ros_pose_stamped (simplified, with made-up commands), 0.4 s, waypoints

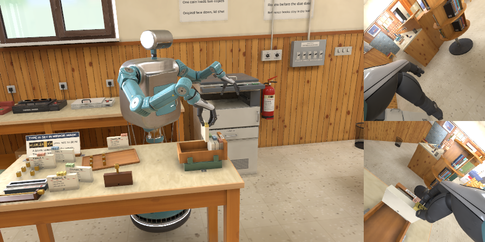R 609 -239 228, -6 7 -100, 71 70 1, 12, tips 15 32 125, 21 59 126, 4 60 125. L 345 470 220, 0 0 -100, -85 -52 0, 96, tips 15 12 123, 21 -106 124, 4 -106 125. Base. Camera 1306 -1275 631, -61 74 -30, 78 62 -5
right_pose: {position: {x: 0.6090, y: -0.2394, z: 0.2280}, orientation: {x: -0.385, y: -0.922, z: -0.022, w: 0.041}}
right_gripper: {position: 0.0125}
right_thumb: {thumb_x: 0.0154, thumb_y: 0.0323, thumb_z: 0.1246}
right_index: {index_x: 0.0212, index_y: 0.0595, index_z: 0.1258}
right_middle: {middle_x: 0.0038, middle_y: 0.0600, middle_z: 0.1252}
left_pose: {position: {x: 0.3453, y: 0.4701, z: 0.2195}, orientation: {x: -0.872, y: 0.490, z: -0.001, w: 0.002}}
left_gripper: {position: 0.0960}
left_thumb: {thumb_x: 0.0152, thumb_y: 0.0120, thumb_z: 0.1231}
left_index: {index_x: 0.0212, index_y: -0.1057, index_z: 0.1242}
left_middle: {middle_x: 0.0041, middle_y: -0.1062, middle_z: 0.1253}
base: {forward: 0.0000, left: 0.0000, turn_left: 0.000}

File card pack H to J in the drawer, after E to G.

right_pose: {position: {x: 0.6119, y: -0.2343, z: 0.1821}, orientation: {x: -0.381, y: -0.923, z: -0.029, w: 0.035}}
right_gripper: {position: 0.0004}
right_thumb: {thumb_x: 0.0177, thumb_y: 0.0533, thumb_z: 0.1169}
right_index: {index_x: 0.0202, index_y: 0.0447, index_z: 0.1201}
right_middle: {middle_x: 0.0044, middle_y: 0.0535, middle_z: 0.1224}
base: {forward: -0.0001, left: -0.0003, turn_left: 0.000}
